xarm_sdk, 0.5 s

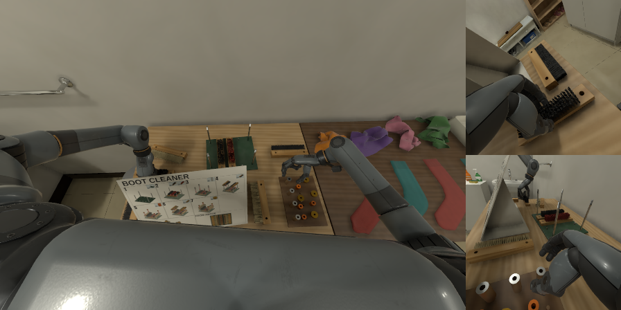R 403 -239 79, -46 26 -85, 49 87 0, 49, tips 17 14 124, 26 79 125, 6 79 125, -13 40 67. L 392 413 43, 17 3 -98, 98 11 17, 26, tips 17 -23 123, 25 -66 124, 6 -66 124, -13 -40 66. Base. Head 4 60. Camera 117 5 741, 50 3 -87, 7 -100 0
right.set_servo_cartesian([403.1, -239.2, 79.3, 179.8, -31.8, 150.6])
right.set_gripper_position(435)
right.move_thumb(17.1, 13.7, 123.6)
right.move_index(26.5, 79.3, 124.7)
right.move_middle(5.6, 79.5, 124.7)
right.move_ring(-13.1, 40.4, 66.7)
left.set_servo_cartesian([391.8, 413.2, 43.0, 170.0, -0.4, 96.6])
left.set_gripper_position(232)
left.move_thumb(16.6, -23.1, 123.2)
left.move_index(25.2, -65.6, 124.2)
left.move_middle(5.6, -65.9, 124.1)
left.move_ring(-13.1, -40.2, 66.2)
base.move(0.0, 0.0, 0.0)
head.move(4.0, 60.0)

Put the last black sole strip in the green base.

right.set_servo_cartesian([402.8, -239.4, 79.4, 179.7, -31.8, 150.6])
right.set_gripper_position(440)
right.move_thumb(17.2, 13.8, 123.6)
right.move_index(26.5, 79.4, 124.7)
right.move_middle(5.6, 79.1, 124.6)
right.move_ring(-13.3, 40.5, 66.0)
left.set_servo_cartesian([400.7, 390.9, 131.7, 169.8, -0.5, 107.6])
left.set_gripper_position(80)
left.move_thumb(20.6, -58.1, 110.2)
left.move_index(23.2, -45.6, 117.2)
left.move_middle(5.6, -47.8, 116.0)
left.move_ring(-13.2, -40.2, 61.0)
